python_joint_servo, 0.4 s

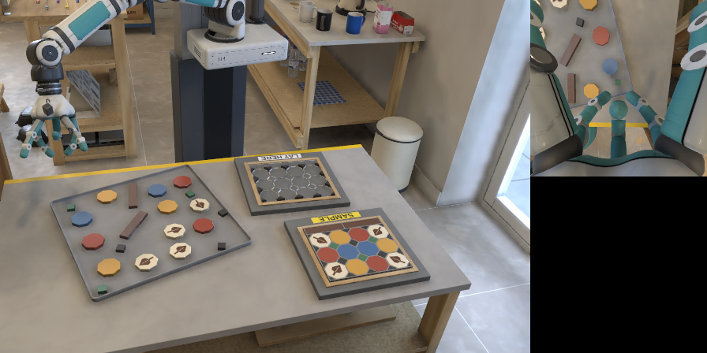R joints 61 60 51 23 56 81, 506 -646 206, 40 -6 -92, -82 -46 -33, 90, tips 0 -119 127, 111 -36 130, 12 17 147, 12 -17 93, -20 -7 147. Torso joints 677. Base. Camera 1755 -686 969, -72 38 -58, 43 90 6
arm.servo_j([1.070, 1.050, 0.884, 0.396, 0.981, 1.415])
arm.gripper.move(0.090)
arm.move_thumb(0.000, -0.119, 0.127)
arm.move_index(0.111, -0.036, 0.130)
arm.move_middle(0.012, 0.017, 0.147)
arm.move_ring(0.012, -0.017, 0.093)
arm.move_little(-0.020, -0.007, 0.147)
torso.move(0.677)
base.move(0.000, 0.000, 0.000)

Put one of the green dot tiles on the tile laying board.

arm.servo_j([1.070, 1.043, 0.886, 0.394, 0.987, 1.418])
arm.move_thumb(0.000, -0.118, 0.127)
arm.move_index(0.112, -0.036, 0.129)
arm.move_middle(0.012, 0.016, 0.146)
arm.move_little(-0.020, -0.006, 0.146)
torso.move(0.640)
